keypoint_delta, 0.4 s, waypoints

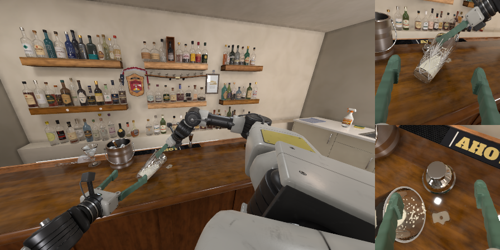R -139 416 701, -50 77 40, 62 -1 78, 124. L -241 373 421, 21 18 96, 98 0 -21, 124. Camera 518, 0 33 94, 100 0 0

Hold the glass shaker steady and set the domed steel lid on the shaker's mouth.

R500500500497499495500499504 L500499499
